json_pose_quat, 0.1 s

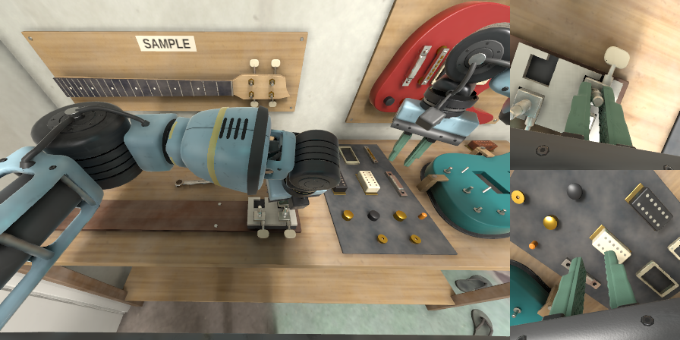R 511 -338 1015, -1 0 -100, 58 82 -1, 21. L 464 -74 919, 34 6 -94, 16 -99 0, 10. Base. Camera 200 0 1297, 69 0 -72, 1 -100 0
{"right": {"position": [0.511, -0.338, 1.015], "rotation": [0.002, -0.303, -0.953, 0.002], "gripper": 0.021}, "left": {"position": [0.464, -0.074, 0.919], "rotation": [0.016, -0.981, -0.077, -0.176], "gripper": 0.010}, "base": [0.000, 0.000, 0.000]}

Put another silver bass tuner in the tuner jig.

{"left": {"position": [0.464, -0.074, 0.915], "gripper": 0.000}}
